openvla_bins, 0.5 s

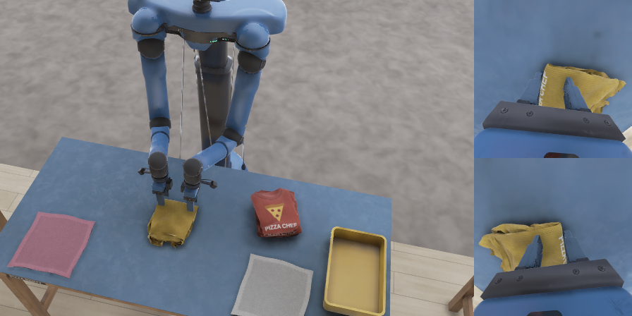R -318 174 1992, -1 73 68, 20 -67 72, 45. L -192 197 1975, -7 72 69, -21 67 -72, 45. Base. Camera 1691, 1 -64 -77

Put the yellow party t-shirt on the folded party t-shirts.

128 131 131 128 128 128 121 128 131 132 128 128 128 122 128 128 128
